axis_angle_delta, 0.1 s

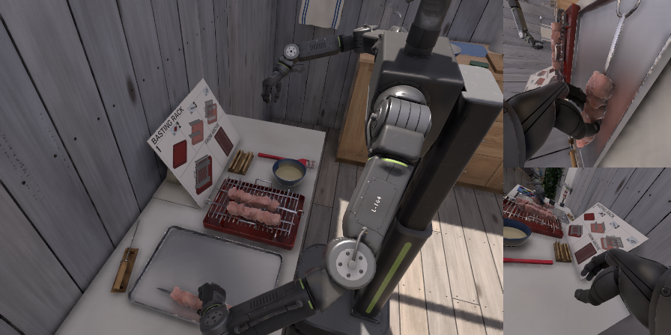R 473 -301 162, -5 26 -96, 62 77 17, 24, tips 13 21 105, 20 58 105, 5 58 106, -8 34 55, -18 33 50. L 429 521 26, 61 -1 -79, 2 100 0, 29, tips 13 -20 104, 20 -61 105, 5 -62 105, -8 -34 52, -18 -33 47. Base. Camera 207 840 858, 21 -70 -68, -95 -30 1

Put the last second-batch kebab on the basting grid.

right position: 0.0 0.0 0.0; gripper: 2.4; thumb: 0.0 0.0 0.0; index: 0.0 0.0 0.0; middle: 0.0 0.0 0.0; ring: 0.0 0.0 0.0; little: -0.1 0.0 -0.1
left position: 0.0 0.0 1.0; gripper: 1.4; thumb: 0.2 -2.0 -0.6; index: -0.1 1.2 -0.3; middle: 0.0 1.1 -0.3; ring: 0.0 0.0 -0.1; little: 0.0 0.0 -0.1
base: 0.0 0.0 0.0
